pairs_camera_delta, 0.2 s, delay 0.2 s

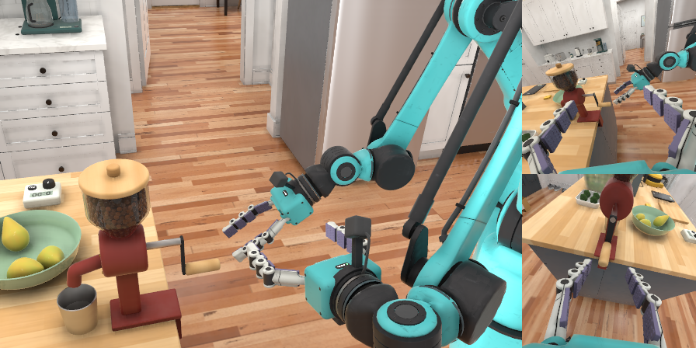R -48 135 1031, -80 59 6, -31 -50 81, 67. L 44 95 746, -42 -30 86, 91 -20 37, 116. Camera 1696, 4 -85 -52

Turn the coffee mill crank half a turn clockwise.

R: position x=-6 y=+11 z=-10 rotation rx=+0.3 ry=-0.6 rz=-0.8 grip=-4 | L: position x=+0 y=+0 z=+0 rotation rx=+0.0 ry=+0.0 rz=+0.1
